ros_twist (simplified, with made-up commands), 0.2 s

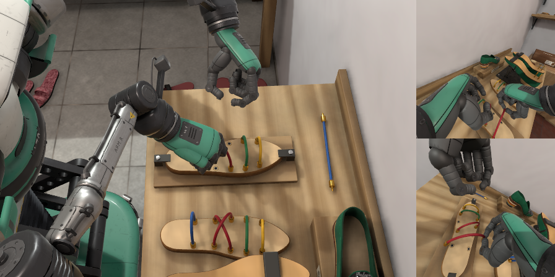R 476 -32 975, 0 8 -100, 98 -22 -1, 0, tips 18 37 107, 20 52 109, 6 45 63, -10 43 56, -22 42 51. L 520 35 1058, -34 -61 -72, -88 48 0, 7, tips 17 -31 106, 18 -63 108, 6 -43 74, -10 -41 65, -22 -40 59. Base. Camera 511 -521 1813, -3 54 -84, 100 0 -3

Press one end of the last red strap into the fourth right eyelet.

right_twist: {linear: {x: 0.022, y: 0.013, z: -0.028}, angular: {x: 0.06, y: 0.07, z: 0.63}}
right_gripper: {position: 0.000}
right_thumb: {thumb_x: 0.000, thumb_y: 0.000, thumb_z: 0.000}
right_index: {index_x: 0.000, index_y: 0.000, index_z: 0.000}
right_middle: {middle_x: 0.000, middle_y: 0.000, middle_z: 0.000}
right_ring: {ring_x: 0.000, ring_y: 0.000, ring_z: 0.000}
right_little: {little_x: 0.000, little_y: 0.000, little_z: 0.000}
left_twist: {linear: {x: 0.012, y: 0.100, z: -0.030}, angular: {x: 0.47, y: -0.33, z: -0.02}}
left_gripper: {position: 0.007}
left_thumb: {thumb_x: 0.000, thumb_y: 0.000, thumb_z: 0.000}
left_index: {index_x: 0.000, index_y: 0.000, index_z: 0.000}
left_middle: {middle_x: 0.000, middle_y: 0.000, middle_z: 0.000}
left_ring: {ring_x: 0.000, ring_y: 0.005, ring_z: 0.001}
left_little: {little_x: 0.000, little_y: 0.000, little_z: 0.000}
cmd_vel: {linear: {x: 0.000, y: 0.000}, angular: {z: 0.00}}
